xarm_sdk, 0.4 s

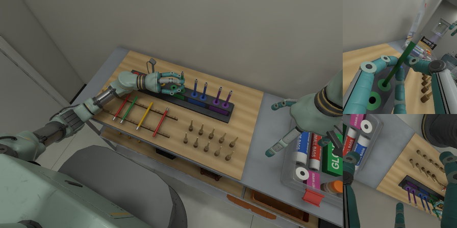R 460 -349 1092, 0 0 -100, -13 99 0, 142, tips 0 -82 147, 71 41 147, -71 41 147. L 599 34 931, 41 -91 2, -46 -19 87, 15, tips 0 17 146, 12 -7 147, -14 -8 147. Base. Camera 161 -168 1565, 40 24 -89, 45 -89 -4
right.set_servo_cartesian([460.2, -348.6, 1091.9, 179.9, 0.0, -172.7])
right.set_gripper_position(850)
right.move_thumb(0.0, -81.8, 146.7)
right.move_index(70.7, 40.8, 146.7)
right.move_middle(-70.7, 40.8, 146.7)
left.set_servo_cartesian([598.7, 33.5, 931.1, 88.8, -29.8, 25.0])
left.set_gripper_position(92)
left.move_thumb(0.0, 16.9, 145.9)
left.move_index(11.9, -6.8, 147.2)
left.move_middle(-14.3, -8.3, 147.0)
base.move(0.0, 0.0, 0.0)

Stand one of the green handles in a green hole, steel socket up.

right.set_servo_cartesian([460.1, -348.6, 1092.0, 179.9, 0.0, -172.7])
left.set_servo_cartesian([598.4, 33.7, 911.5, 88.9, -29.8, 25.0])
left.set_gripper_position(3)
left.move_thumb(0.0, 15.6, 145.5)
left.move_index(5.1, -3.0, 143.9)
left.move_middle(-11.2, -9.1, 146.0)
base.move(0.1, -0.1, 0.0)
